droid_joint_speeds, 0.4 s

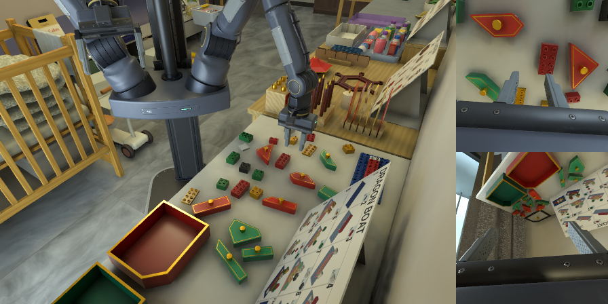R joints -13 13 27 100 -48 52 45, 494 -52 437, 63 12 -77, -19 98 0, 110. L joints 8 37 -33 105 4 31 106, 393 422 88, 0 1 -100, -60 -80 0, 39. Torso joints 543. Base. Camera 1154 158 692, -78 4 -63, 8 100 -3

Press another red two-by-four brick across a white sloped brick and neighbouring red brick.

[0.00, 0.00, 0.00, 0.00, 0.00, 0.00, 0.00, 0.00, -0.21, -0.01, -0.05, 0.18, 0.00, -0.12, 0.14, 0.65, 0.000, 0.000, 0.000, 0.000]
